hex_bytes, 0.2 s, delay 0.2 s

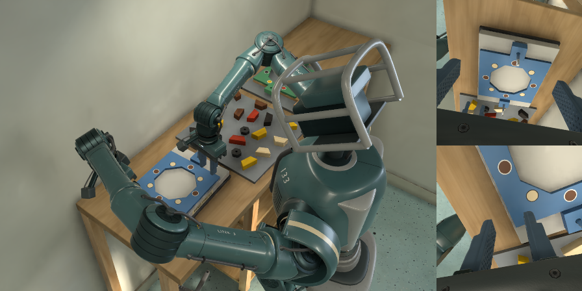R -28 1002 930, 0 100 -1, -71 0 70, 35. L -238 884 747, 17 96 23, -80 0 61, 110. Base. Camera 1139, 0 70 71, 100 0 0

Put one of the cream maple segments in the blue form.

5528837C380D7E9A63AED800800800800800800000800800800
